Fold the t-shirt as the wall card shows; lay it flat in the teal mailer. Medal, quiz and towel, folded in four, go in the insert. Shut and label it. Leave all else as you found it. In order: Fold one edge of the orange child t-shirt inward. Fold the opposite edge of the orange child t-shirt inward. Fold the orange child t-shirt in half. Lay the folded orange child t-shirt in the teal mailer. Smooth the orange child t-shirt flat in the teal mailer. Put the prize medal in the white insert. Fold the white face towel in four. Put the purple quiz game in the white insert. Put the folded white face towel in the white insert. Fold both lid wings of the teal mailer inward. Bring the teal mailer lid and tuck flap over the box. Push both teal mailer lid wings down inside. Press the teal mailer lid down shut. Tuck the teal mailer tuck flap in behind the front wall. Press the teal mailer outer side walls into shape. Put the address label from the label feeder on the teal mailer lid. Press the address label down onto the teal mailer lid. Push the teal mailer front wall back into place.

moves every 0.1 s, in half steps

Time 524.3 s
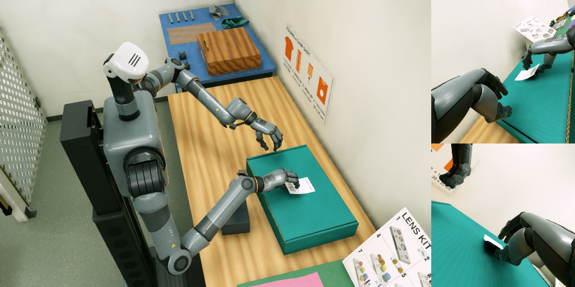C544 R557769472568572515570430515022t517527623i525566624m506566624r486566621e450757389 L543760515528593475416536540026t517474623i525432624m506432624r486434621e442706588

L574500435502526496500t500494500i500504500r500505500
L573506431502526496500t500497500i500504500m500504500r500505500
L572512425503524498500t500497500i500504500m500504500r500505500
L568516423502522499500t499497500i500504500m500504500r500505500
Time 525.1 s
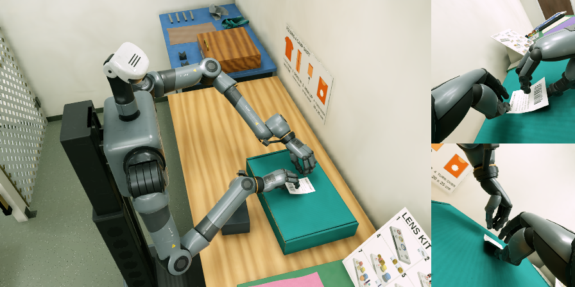C544 R557769471568572515570430515022t517527623i525566624m506566624r486566621e450757389 L574767482522593470435537567005t517465623i524443625m506443624r487447621e481692557

L517534466t500496500i500505500m500504500
L509528481t500496500i500504500m500505500
L504516492t500496500
L500504497t500496500m500502500
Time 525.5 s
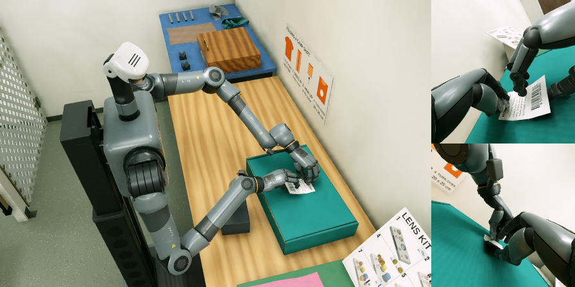C544 R557769472568572515570430515022t517527623i525566624m506566624r486566621e450757389 L576773477522593470435537566000t517460623i524447625m506448624r487449621e484697550

Lt501493498i500506498m500502499
Lt502483493i499512495m500505497
Lt502482492i499512495m500506497
L502504499t502491497i499507497m500503499
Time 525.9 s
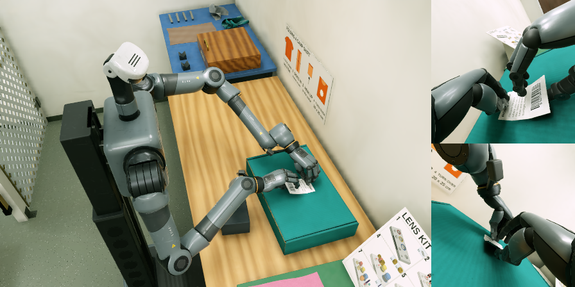C544 R557769472568572515570430515022t517527623i525566624m506566624r486566621e450757389 L576773477522593470435537566000t516457622i524449625m506450624r487449621e484697550

L500506497t501500500i500502499m500500501
L500508497
L500512497i500502499
L500512497t501489496i499508497m500504498
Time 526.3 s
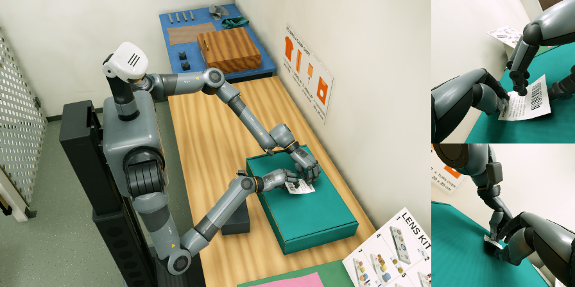C544 R557769472568572515570430515022t517527623i525566624m506566624r486566621e450757389 L577773477523592470435538566000t516458623i524447625m506449625r487449621e484697549

Lt503479490i499515494m500507496
Lt504475486i499517492m500509495
L500510497t503479489i499515493m500507496
hold
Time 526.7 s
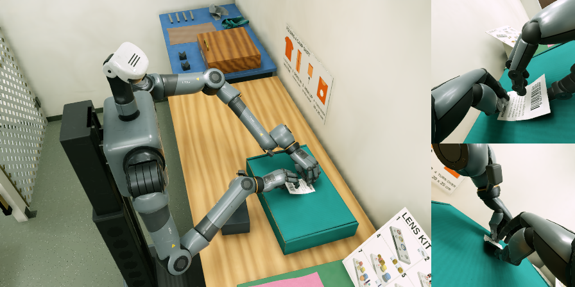C544 R557769472568572515570430515022t517527623i525566624m506566624r486566621e450757389 L577774476523593470435538566000t516455621i524448625m506450624r487449621e484698549

L499510498t504477488i499517492m500507496
hold
Lt505477488
L500510497m500508496
Lt505476488i499518491
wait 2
R500502500 Li499518492
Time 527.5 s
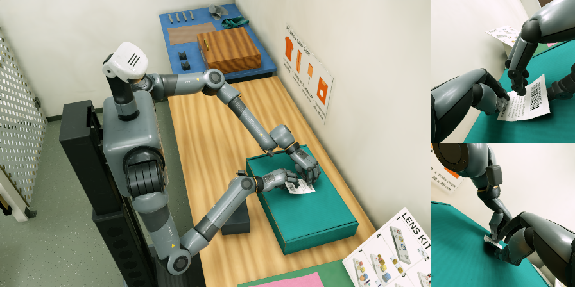C544 R557769472568572515570430515022t517527623i525566624m506566624r486566621e450757389 L577774476523592470435538566000t516454621i524448625m506450624r487449621e484698549

R496502498 L500512497
R493500497
R493500497
R493502497
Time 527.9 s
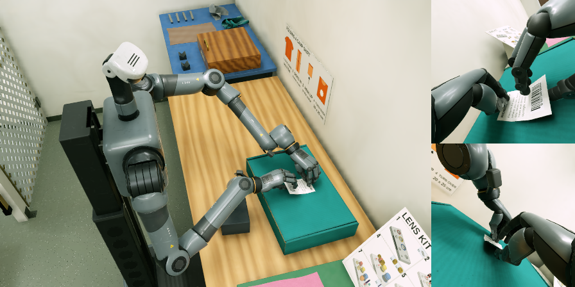C544 R555769471568572515570430515022t517527623i525566624m506566624r486566621e449757388 L577774476523592470435538566000t516454621i524448625m506450624r487449621e484698548

R493502497
R493502497
R493502497
R493502497
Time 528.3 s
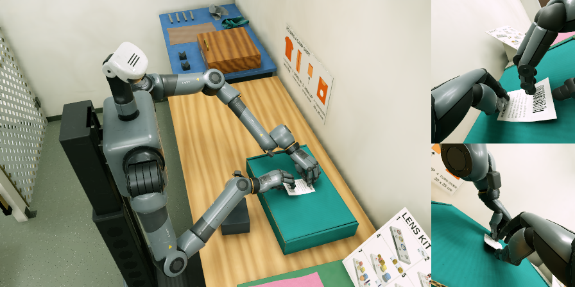C544 R553769471568572515570430515022t517527623i525566624m506566624r486566621e447757388 L577774476523592470435538566000t516454621i524448625m506450624r487449621e484698549

R493502497e488502501
R494502499e488502501
R494502499e492500499
R493502497e492500496
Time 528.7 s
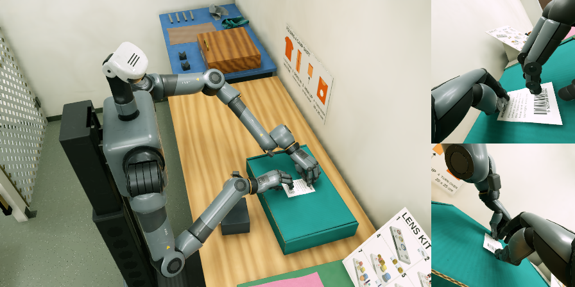C544 R551769470568572515570430515022t517527623i525566624m506566624r486566621e445757387 L577774476523592470435538566000t516454621i524448625m506450624r487449621e484698548

R493502497e490500497
R496500498e493500497
R499500498e497500500
R502502499
hold
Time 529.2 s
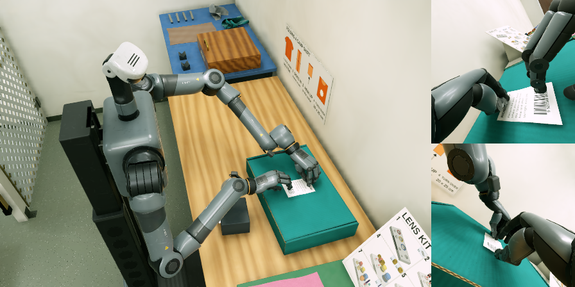C544 R550769470568572515570430515022t517527623i525566624m506566624r486566621e444757387 L577774476523592470435538566000t516454621i524448625m506450624r487449621e484698548

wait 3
R504502499
hold
hold
R502502499
hold
Rt500499500i500501500m500501500r500501500
